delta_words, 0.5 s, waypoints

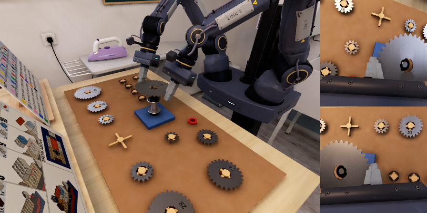R -79 333 673, -24 91 -35, -68 10 73, 0. L 29 336 555, -39 91 -17, -66 -14 74, 0. Base. Camera 482, 0 56 83, 100 0 0

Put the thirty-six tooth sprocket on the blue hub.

R right 4 down 7 near 4 tipnear 1 L left 3 down 6 away 4 tipleft 1 open 1 B500500500
